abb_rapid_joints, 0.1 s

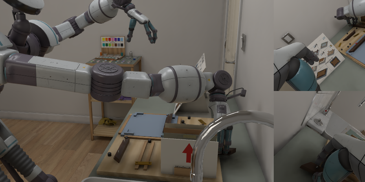R joints 108 -2 -79 28 40 -105 116, 966 -95 44, 0 -4 -100, 1 -100 4, 20, tips 22 36 153, 30 76 155, 6 77 155. L joints 83 95 -28 119 98 -76 14, 553 475 371, 0 0 -100, -97 25 0, 119, tips 21 14 152, 30 -130 154, 6 -130 154. Torso joints 419. Base. Camera 855 -1153 574, -19 94 -29, 98 19 -2
T_ROB_R: MoveAbsJ [108.3,-2.1,-78.8,28.2,40.1,-105.2,115.7], vmax, fine, tool0;
T_ROB_R: g_MoveTo 19.8;
T_ROB_R: Set_thumb [21.5,36.0,153.1];
T_ROB_R: Set_index [30.1,75.5,154.7];
T_ROB_R: Set_middle [5.6,76.8,154.9];
T_ROB_L: MoveAbsJ [83.4,95.2,-27.9,119.2,97.6,-75.5,13.6], vmax, fine, tool0;
T_ROB_L: g_MoveTo 119.0;
T_ROB_L: Set_thumb [21.4,13.5,151.9];
T_ROB_L: Set_index [29.9,-129.6,153.6];
T_ROB_L: Set_middle [5.8,-130.1,154.5];
Set_torso [418.6];
Set_base [0.0,0.0,0.0];

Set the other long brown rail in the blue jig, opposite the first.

T_ROB_R: MoveAbsJ [108.3,-2.1,-78.8,28.4,40.1,-105.2,115.8], vmax, fine, tool0;
T_ROB_R: g_MoveTo 4.2;
T_ROB_R: Set_thumb [22.4,44.3,151.2];
T_ROB_R: Set_index [30.1,70.7,153.0];
T_ROB_R: Set_middle [5.6,73.8,153.0];
Set_base [-0.1,0.0,0.0];
